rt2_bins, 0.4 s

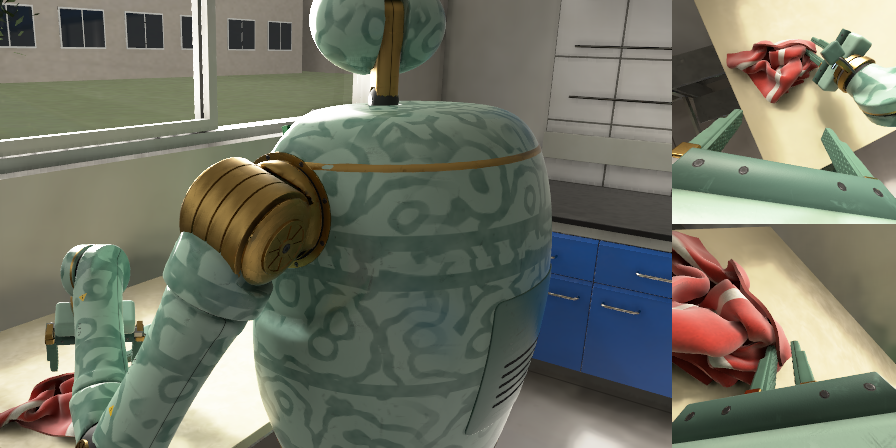R 624 -24 51, 86 4 -51, 44 -57 70, 20. L 467 136 182, 42 -22 -88, -58 -81 -8, 110. Base. Camera -388 700 684, 55 -79 -27, -82 -58 3

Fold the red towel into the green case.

0 130 128 128 128 128 128 209 128 128 128 128 128 128 0 128 128 128
